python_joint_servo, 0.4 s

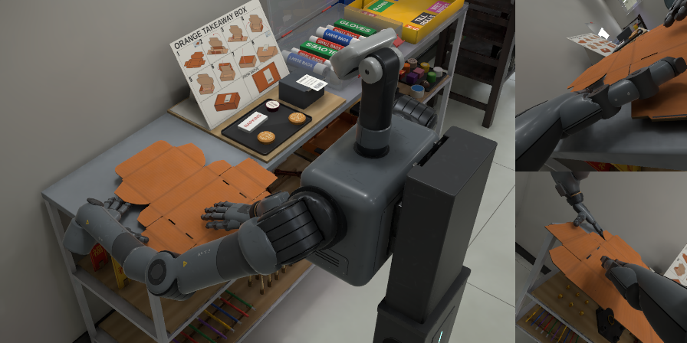R joints 11 24 -69 116 -26 -83 73, 411 16 793, 16 -1 -99, 99 2 16, 28, tips 58 103 74, 33 143 97, 6 153 101, -22 144 97. L joints 42 32 -29 52 96 -54 -69, 693 183 761, 15 -27 -95, -47 83 -30, 96, tips 124 -4 34, 34 -144 95, 6 -153 101, -22 -144 97. Torso joints 638. Base. Camera -379 865 2002, 49 -59 -65, -78 -62 -2
right.servo_j([0.188, 0.423, -1.199, 2.032, -0.456, -1.456, 1.283])
right.gripper.move(0.028)
right.move_thumb(0.058, 0.103, 0.074)
right.move_index(0.033, 0.143, 0.097)
right.move_middle(0.006, 0.153, 0.101)
right.move_ring(-0.022, 0.144, 0.097)
left.servo_j([0.737, 0.554, -0.509, 0.912, 1.683, -0.940, -1.210])
left.gripper.move(0.096)
left.move_thumb(0.124, -0.004, 0.034)
left.move_index(0.034, -0.144, 0.095)
left.move_middle(0.006, -0.153, 0.101)
left.move_ring(-0.022, -0.144, 0.097)
torso.move(0.638)
base.move(0.000, 0.000, 0.000)

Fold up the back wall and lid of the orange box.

right.servo_j([0.255, 0.364, -1.158, 1.896, -0.403, -1.389, 1.282])
right.move_index(0.034, 0.143, 0.096)
right.move_middle(0.006, 0.153, 0.100)
left.servo_j([0.736, 0.555, -0.510, 0.914, 1.683, -0.940, -1.208])
